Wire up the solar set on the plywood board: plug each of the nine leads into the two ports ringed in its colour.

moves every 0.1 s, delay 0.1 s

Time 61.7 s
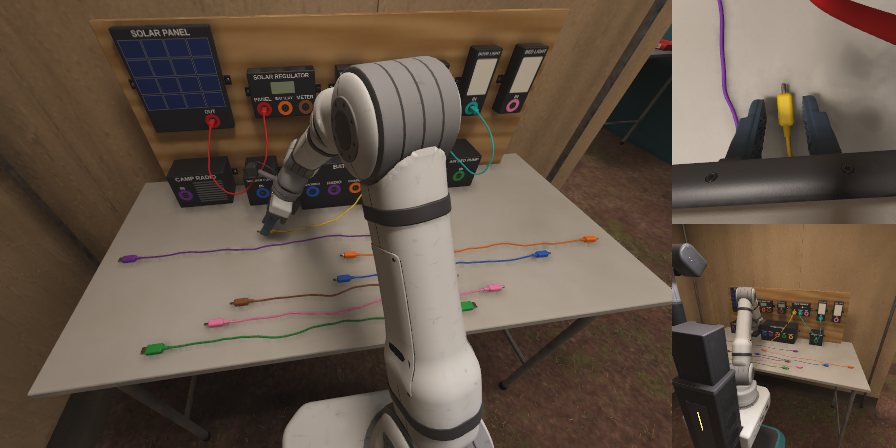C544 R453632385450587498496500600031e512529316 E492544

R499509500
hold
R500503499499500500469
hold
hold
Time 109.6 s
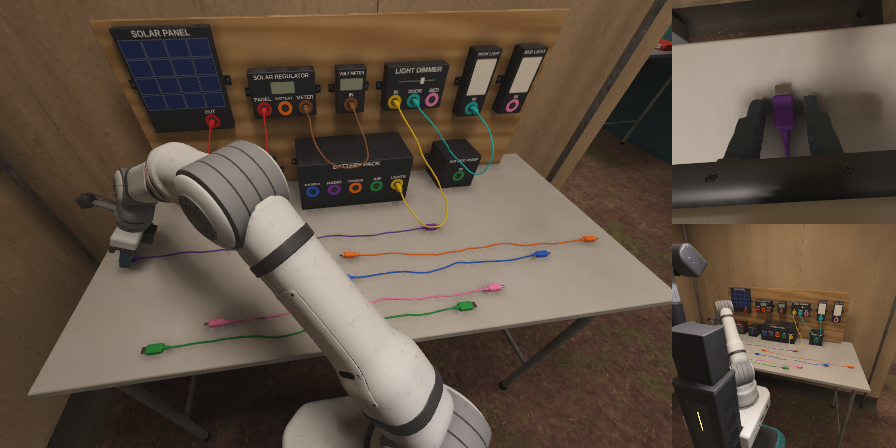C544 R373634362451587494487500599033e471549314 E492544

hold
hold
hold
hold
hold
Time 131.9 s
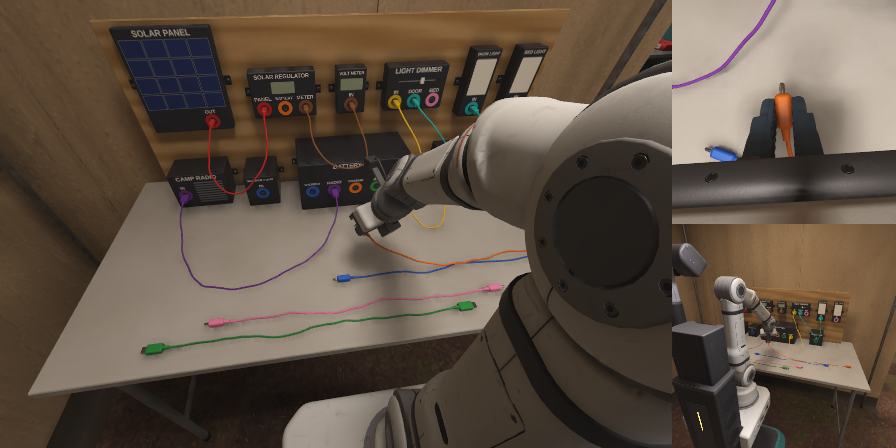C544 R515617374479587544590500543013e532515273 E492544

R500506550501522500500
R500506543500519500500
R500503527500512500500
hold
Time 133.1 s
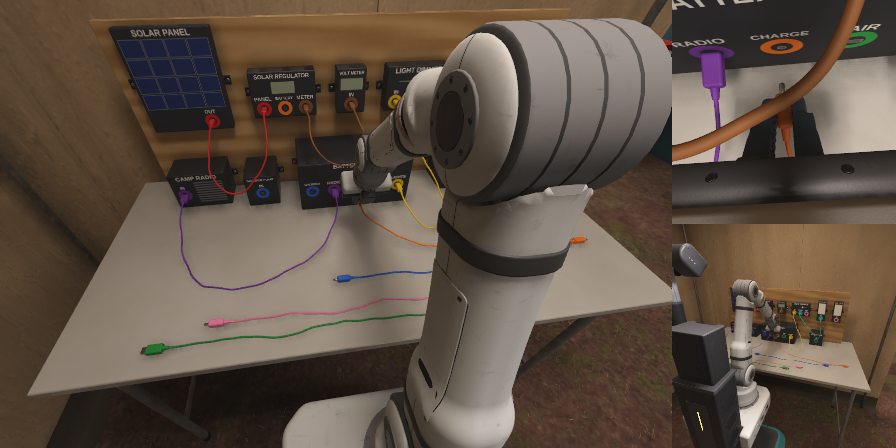C544 R515620402493587549599500514013e528519297 E492544

R498500517
R498500514
R498499513
R498501513
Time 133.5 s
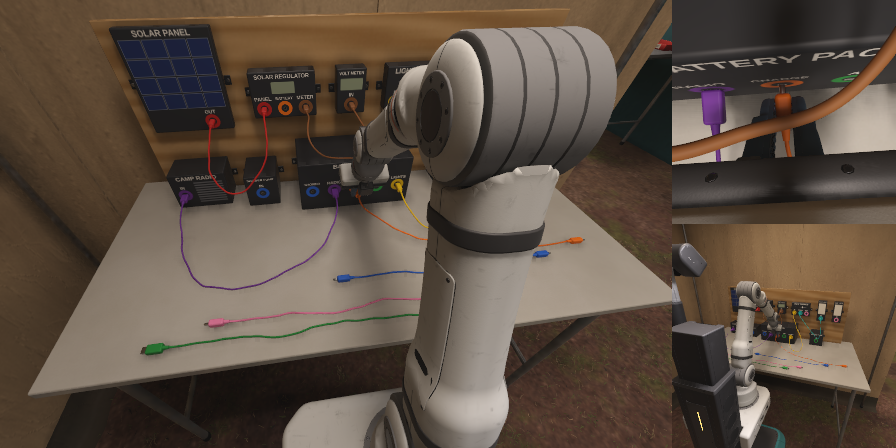C544 R515620409493587549599500513013e528520302 E492544

R498501515501500500500
R498501512
hold
hold
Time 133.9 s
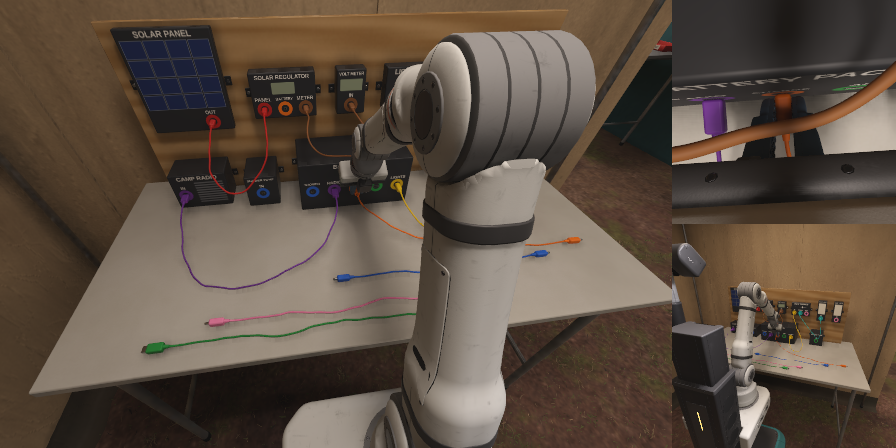C544 R514620411493588548599500513013e528521304 E492544

R499501505
R500501499
R500501498
hold
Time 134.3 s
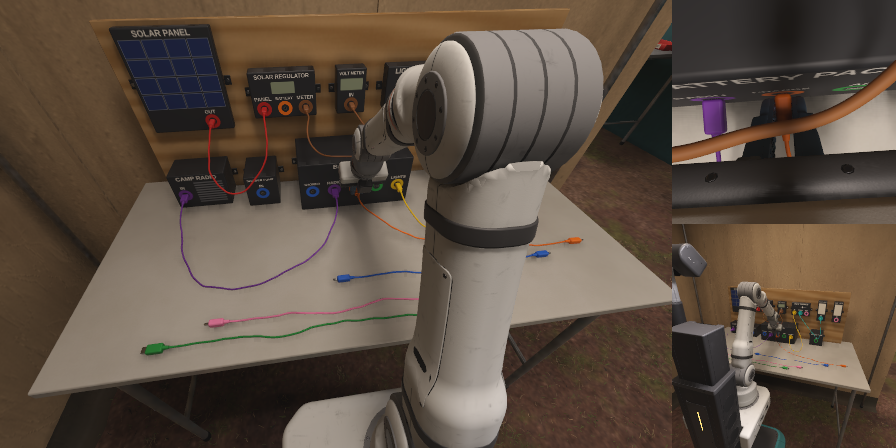C544 R514620410493586550599500513013e528520302 E492544

hold
R500501498499500500515
hold
hold
hold
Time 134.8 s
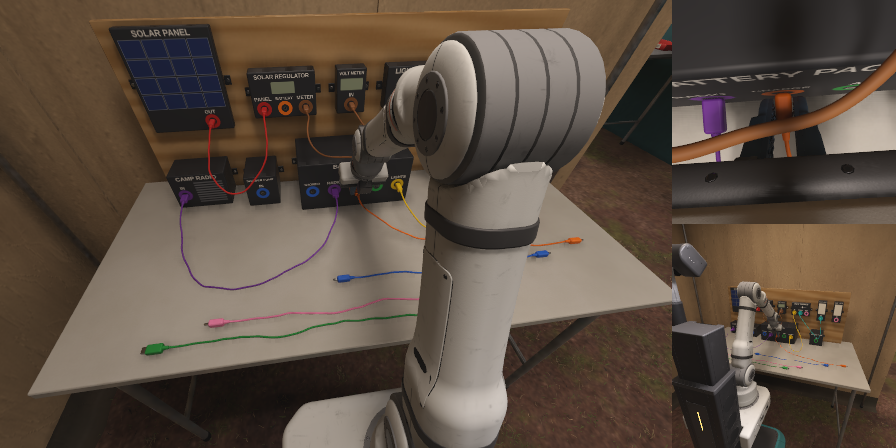C544 R514620409493587549599500513024e528520302 E492544

hold
hold
R501494494
R503485483
R506479468
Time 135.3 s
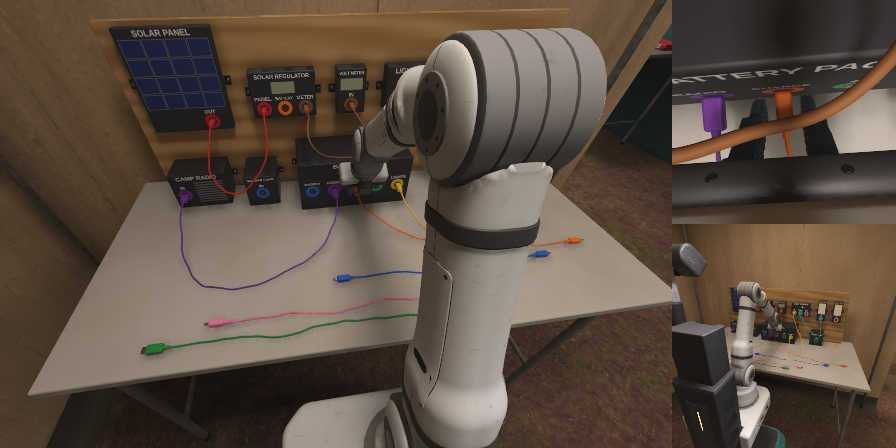C544 R515619408493587549599500513028e528519298 E492544

R509480455500501500503
R512485445500502500500
R515489436500502500500
R520492432500503500500
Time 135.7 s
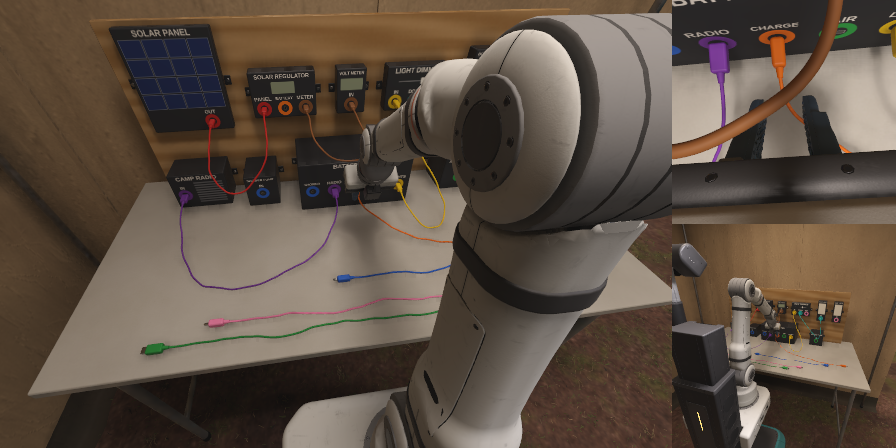C544 R518612389494586550599500512031e531515275 E492544

R525493432499505500500
R536494439499510500500
R549496449499515499500
R560498460499519499500
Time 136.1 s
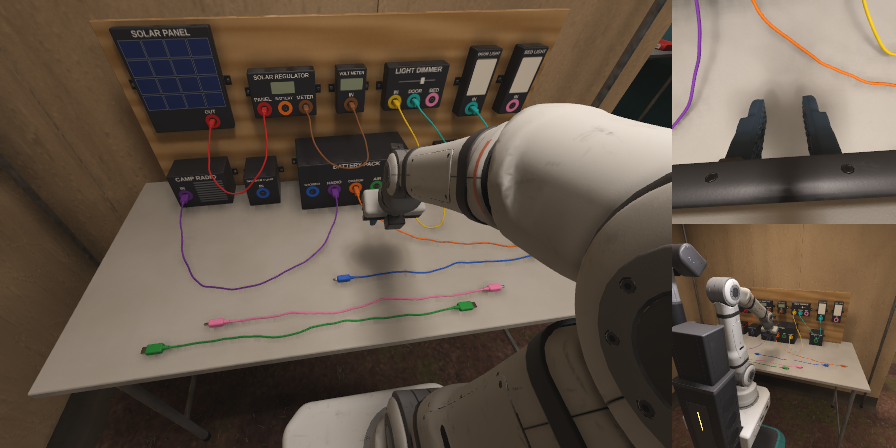C544 R530609363498586550600501502031e532517248 E492544

R567499469499522500500
R572500477499525500500
R575501484499527499500
R575502490499526499500
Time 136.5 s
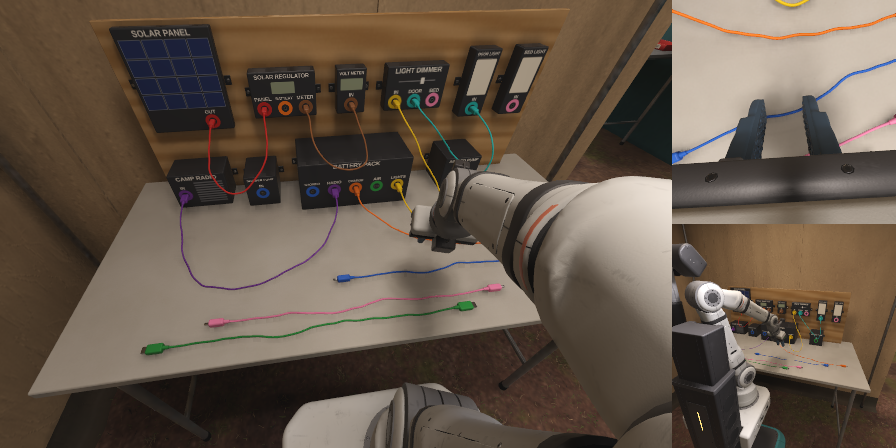C544 R557608351513587548596501472031e523518244 E492544

R573502493500526499500
R570502495500525499500
R565502497500523499500
R565502500500523499500
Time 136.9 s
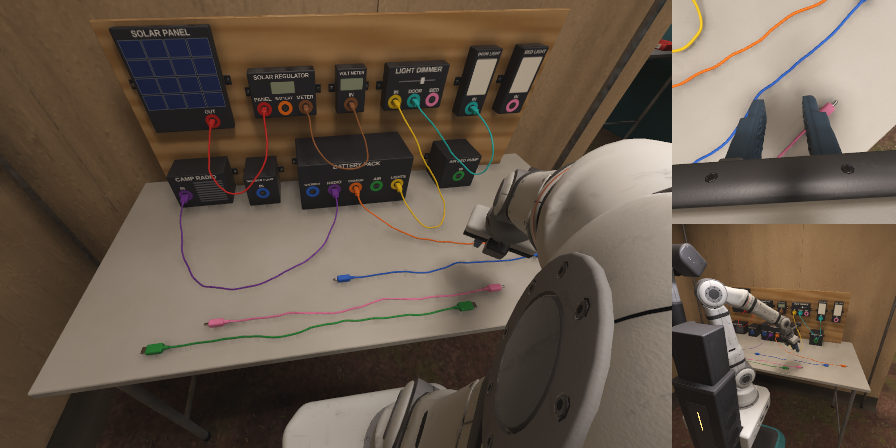C544 R585609348529587540581501441031e523516257 E492544

R568502502499524499500
R571504504499526499500
R574505507500527499500
R574506512500527499500
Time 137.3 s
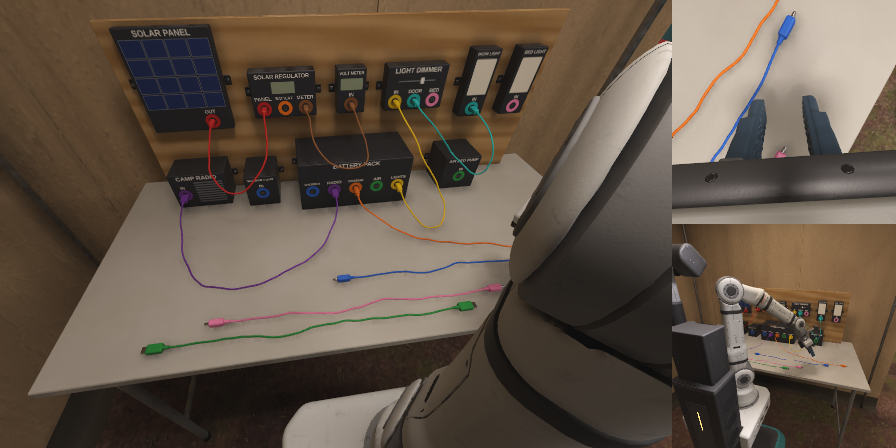C544 R612611348540587528557500418031e536515273 E492544

R573507519500527499500
R566509530500526499500
R557512542500523499500
R541513549500518499500
